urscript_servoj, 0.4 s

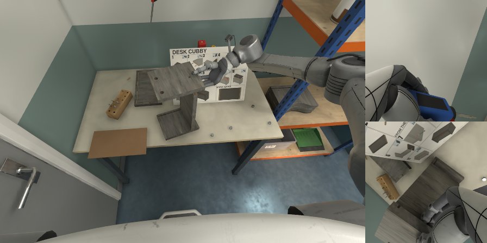R joints 62 49 -83 62 -28 66 -108, 660 -103 1102, -24 97 8, 1 8 -100, 11, tips 16 34 134, 25 61 136, 5 62 135, -11 62 131. L joints 126 19 -120 52 -94 64 -142, 808 15 1382, 27 60 -75, -96 21 -18, 35, tips 14 -24 133, 23 -75 136, 7 -75 136, -12 -67 131. Torso joints 884. Base. Head -5 56. Camera 130 -9 1570, 55 -5 -83, -9 -100 0
servoj([1.0891, 0.8554, -1.4418, 1.0865, -0.4810, 1.1589, -1.8912]) # right
rq_move(228) # right
set_thumb([0.016, 0.034, 0.134]) # right
set_index([0.025, 0.061, 0.136]) # right
set_middle([0.005, 0.062, 0.135]) # right
set_ring([-0.011, 0.062, 0.131]) # right
servoj([2.2066, 0.3329, -2.1000, 0.9115, -1.6349, 1.1191, -2.4708]) # left
rq_move(169) # left
set_thumb([0.014, -0.024, 0.133]) # left
set_index([0.023, -0.075, 0.136]) # left
set_middle([0.007, -0.075, 0.136]) # left
set_ring([-0.012, -0.067, 0.131]) # left
set_torso([0.884])
set_base([0.000, 0.000, 0.0000])
set_head([-0.0889, 0.9758])

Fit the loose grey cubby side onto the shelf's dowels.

servoj([1.0820, 0.8390, -1.4414, 1.0603, -0.4728, 1.1793, -1.9059]) # right
rq_move(255) # right
set_thumb([0.020, 0.089, 0.098]) # right
set_index([0.018, 0.024, 0.112]) # right
set_middle([0.006, 0.047, 0.128]) # right
set_ring([-0.011, 0.055, 0.129]) # right
servoj([2.2080, 0.3337, -2.0996, 0.9128, -1.6348, 1.1199, -2.4707]) # left
rq_move(206) # left
set_thumb([0.018, -0.082, 0.101]) # left
set_index([0.021, -0.039, 0.121]) # left
set_middle([0.006, -0.054, 0.128]) # left
set_ring([-0.011, -0.061, 0.129]) # left
set_base([0.000, 0.000, 0.0002])
